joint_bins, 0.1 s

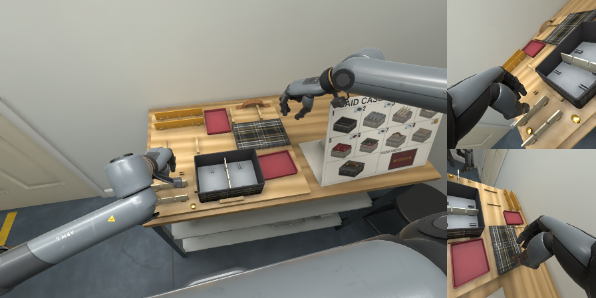R joints 28 95 -42 117 98 -37 -15, 530 -328 208, 1 0 -100, 75 66 1, 20, tips 17 28 123, 25 65 125, 6 65 125, -13 40 67. L joints 23 52 -62 130 10 -71 65, 450 77 124, 1 0 -100, -97 25 -1, 18, tips 17 -30 124, 25 -64 125, 6 -64 125, -13 -40 67. Torso joints 738. Base. Head -13 55. Camera 120 -16 682, 56 -13 -82, -22 -98 0

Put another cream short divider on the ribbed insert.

128 128 128 128 128 128 128 55 128 128 128 128 128 128 128 128 128 128 128 128 126 126 127 125 124 124 137 48 128 128 128 128 128 128 128 128 128 128 128 128 128 128 128 128 128 128
